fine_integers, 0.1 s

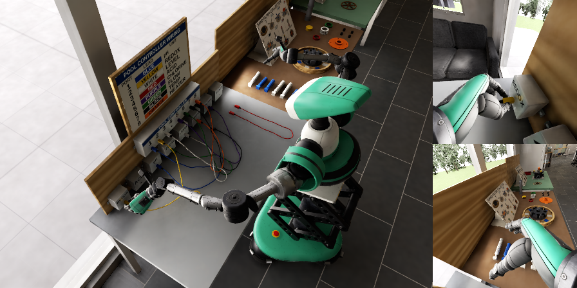R 493 -399 264, 71 1 -71, 1 -100 0, 96, tips 15 -12 123, 21 106 124, 4 106 125, -13 107 122, -28 104 102. L 667 619 65, 70 4 -71, 7 -100 2, 0, tips 13 -38 123, 16 -60 125, 6 -45 63, -10 -43 56, -22 -41 51. Base. Camera -14 975 1353, 32 -52 -79, -85 -53 0
49292,-39892,26446,-28995,-56,-11967,9600,1501,-1212,12304,2109,10573,12421,398,10639,12529,-1253,10679,12159,-2816,10443,10219,66750,61913,6494,-28910,-1121,-11946,0,1312,-3779,12320,1558,-5971,12536,633,-4495,6298,-986,-4335,5574,-2179,-4143,5130,0,0,0

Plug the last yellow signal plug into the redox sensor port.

49459,-39937,26347,-29002,-53,-11943,9600,1492,-1201,12307,2112,10562,12425,393,10631,12533,-1256,10666,12164,-2816,10434,10224,66958,61759,6552,-29049,-619,-11995,0,2126,-7101,10605,2343,-2314,10473,628,-4495,6285,-1005,-4277,5591,-2136,-4137,5147,1,0,0
